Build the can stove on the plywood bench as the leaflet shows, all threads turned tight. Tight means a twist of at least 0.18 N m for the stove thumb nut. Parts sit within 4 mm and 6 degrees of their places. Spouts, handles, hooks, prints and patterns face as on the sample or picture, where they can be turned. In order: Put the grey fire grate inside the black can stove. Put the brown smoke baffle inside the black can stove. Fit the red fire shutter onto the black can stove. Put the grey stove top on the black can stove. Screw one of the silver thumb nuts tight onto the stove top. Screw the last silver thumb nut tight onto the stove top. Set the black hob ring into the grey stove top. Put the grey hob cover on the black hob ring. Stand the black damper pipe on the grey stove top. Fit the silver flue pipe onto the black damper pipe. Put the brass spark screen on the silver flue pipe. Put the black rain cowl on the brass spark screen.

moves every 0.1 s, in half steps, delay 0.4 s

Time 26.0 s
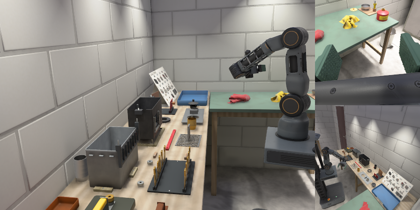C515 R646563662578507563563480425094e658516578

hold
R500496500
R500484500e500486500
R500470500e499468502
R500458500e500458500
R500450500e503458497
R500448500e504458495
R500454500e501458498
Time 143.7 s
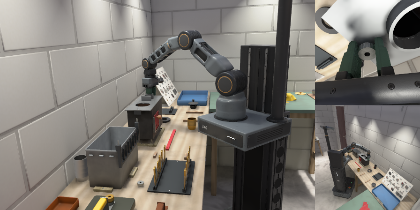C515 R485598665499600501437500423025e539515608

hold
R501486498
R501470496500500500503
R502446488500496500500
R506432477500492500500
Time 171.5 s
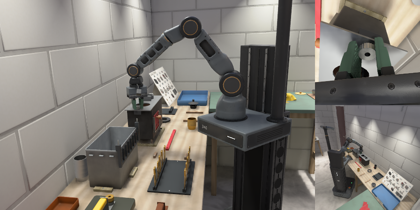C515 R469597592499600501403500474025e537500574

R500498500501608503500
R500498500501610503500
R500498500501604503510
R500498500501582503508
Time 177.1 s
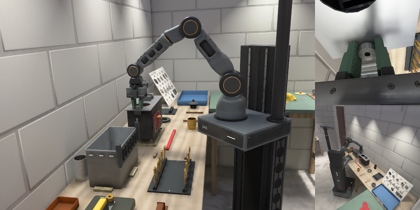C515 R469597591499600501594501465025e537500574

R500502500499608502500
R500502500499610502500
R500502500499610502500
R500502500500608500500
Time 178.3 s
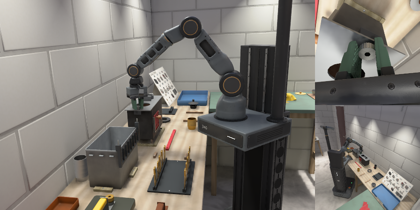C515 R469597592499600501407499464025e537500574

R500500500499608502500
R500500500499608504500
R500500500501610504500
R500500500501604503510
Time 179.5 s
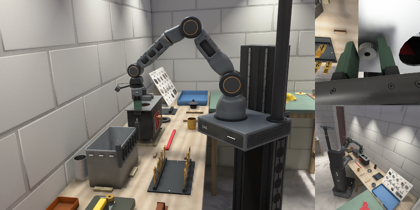C515 R469597592499600501492499600033e537500574

R500500500500392500500
R500500500502392501500
R498500499503390499500
R498500499501390498500
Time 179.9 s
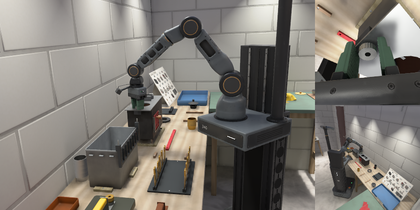C515 R469597591499600501430499572033e538500574

R500500500501392498500
R502500501500392500500
R500500500500392500500
R500500500500392500500
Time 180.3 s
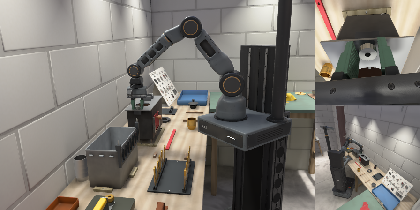C515 R469597591499600501400499499033e538500574

R500500500501392498500
R500500500501390498500
R500500500500390500500
R500500500500392500500
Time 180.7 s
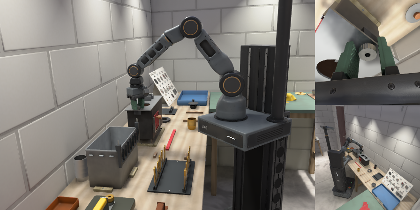C515 R469597591498600501431499428033e537500574

R500500500502392501500
R500500500502392501500
R500500500501392498500
R500500500501392498500
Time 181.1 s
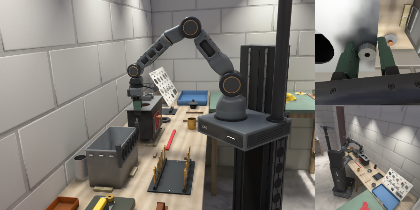C515 R469597591499600500505500400033e537500575

R500500500500390500500
R500500500500390500500
R500498500500392500500
R500500500500392500500
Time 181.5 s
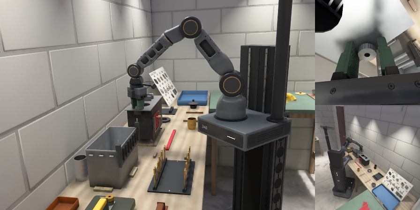C515 R469597592499600501575501434033e537500574

R500500500502392501500
R500500500502394501483
R500500500501418498500
R500500500501448498500
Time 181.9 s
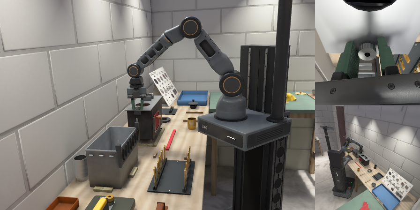C515 R469597591499600500600501509033e537500575

R500500500500476500500
hold
hold
R500500500500500500500
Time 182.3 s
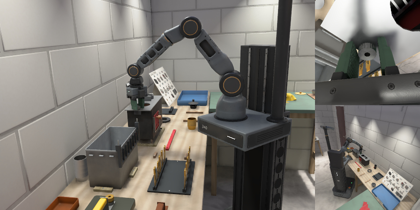C515 R469597592499600501573500569033e537500574

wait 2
R500500500500516500500
R500500500500538500500
R500500500500566500500
R500500500499588502500
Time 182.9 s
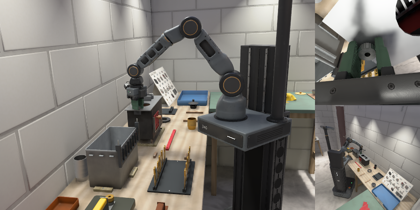C515 R469597591499600501568500573025e537500574

R500500500499598502500
R500500500499602502500
R500500500499602502500
R500500500499602502500
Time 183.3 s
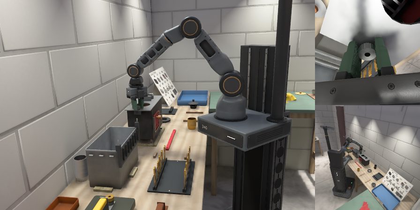C515 R469597591499600501589500545025e537500574

R500500500499602502500
R500500500499602502500
R500500500499602502500
R500500500499602502500
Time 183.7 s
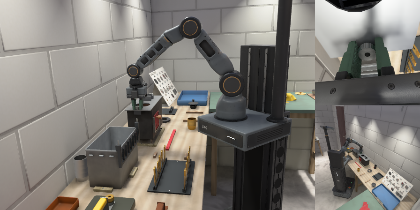C515 R469597591499600501596501472025e537500574

R502500501501604503500
R502500501501602503500
R500500500499602502500
R500500500500602500500
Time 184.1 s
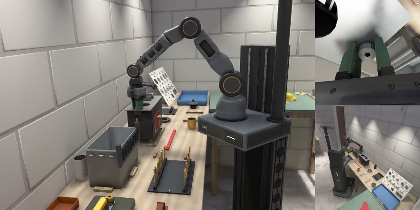C515 R468597591499600500551501414025e537500575

R500500500500602500500
R500500500499604502500
R500500500499602502500
R500500500499602502500
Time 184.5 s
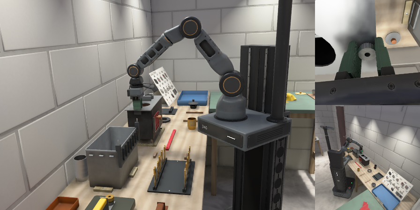C515 R469598591499600500477500403025e537500575

R500500500499602502500
R500500500499600502500
R500500500499584502500
R500500500499566502500
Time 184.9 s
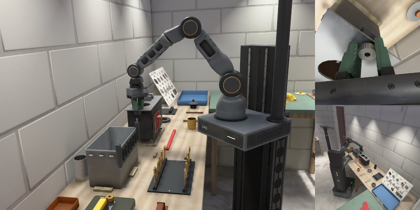C515 R469598592499600501417500445025e537500575

R500498500499558502500
R500498500499556502500
R500498500499556502500
R498498499499554502500
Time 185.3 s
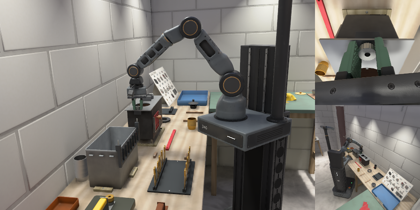C515 R469598592499600501400499508025e537500575

R500500500500490500500
hold
hold
hold
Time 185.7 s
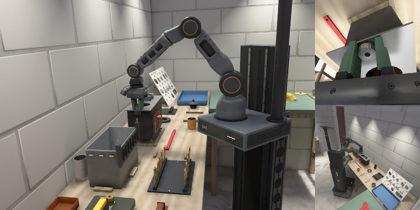C515 R469598592499600500412499547026e537500575

hold
R502500501500504500500
R502500501500510500500
R502500501500514500500
R500500500500512500500
R500500500501508498500
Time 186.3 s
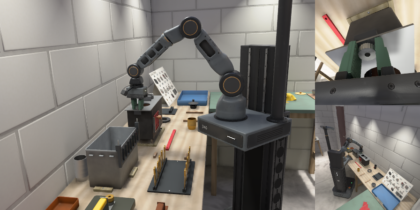C515 R469598592499600500408499539025e537500575

hold
R500500500500504500500
hold
hold
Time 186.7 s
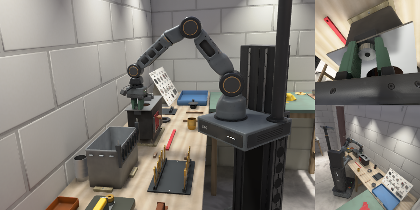C515 R469598592499600500411499545025e537500575

R500500500500502500512
hold
hold
hold
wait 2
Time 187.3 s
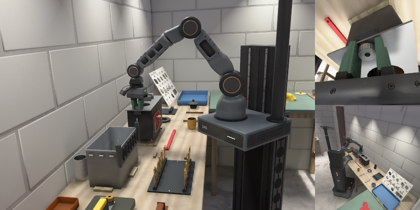C515 R469598592499600501411499546025e537500575

hold
hold
R502486501
R505472504499502502500
R519462517498510506500
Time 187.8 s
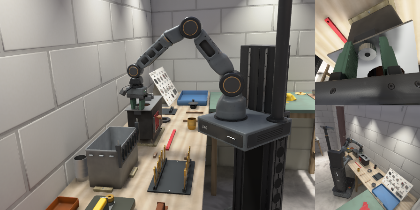C515 R469598592499600501412499547037e537500575

R537462534495520509508
R550468550493528513500
R558476557493532514500
R563484561492534516500
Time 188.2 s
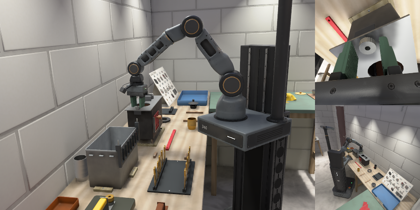C515 R470594592498600500412498548037e539499574

R563488563492534516500
R558492565493534514500
R553492567493534514500
R546494574492534516500
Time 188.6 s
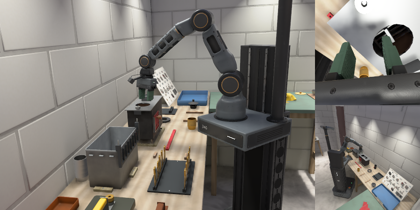C515 R481587603488599497425493566045e551493576

R538492579492534516500
R529492587493534514500
R523492591495534515500
R518492598494534517500
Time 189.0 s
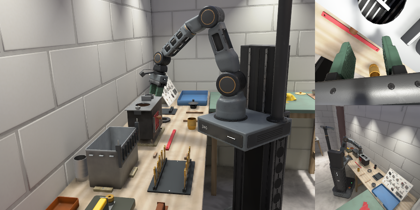C515 R493585617475597496445490583045e561489578

R512490604494534517500
R504492608495534515500
R497496609495532515500
R492506605493530514500
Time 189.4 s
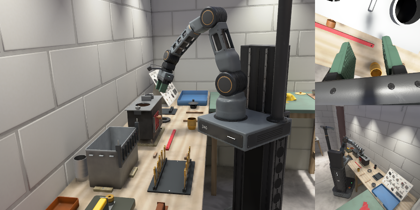C515 R499584636463593498469489595045e564489583

R492518601493530514500
R490538588495526513500
R492554576497522509500
R493570561497518508500
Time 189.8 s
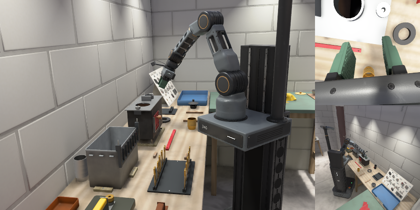C515 R501582660452588504494492600045e563493594

R493578549497514508500
R494586536500512506500
R496590528501510504500
R497592520499506502500
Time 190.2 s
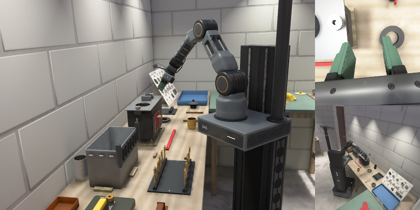C515 R499591678446584510513497599045e559502608

R497592514499504502500
R497592509499504502500
R497590508
R498582506
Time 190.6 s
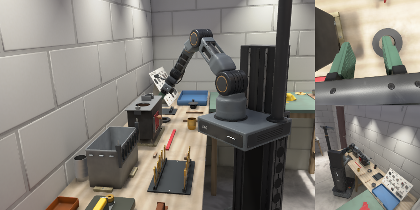C515 R499610686444582513521499598045e555513619

R499568502
R500552500
R500536500
R500518500
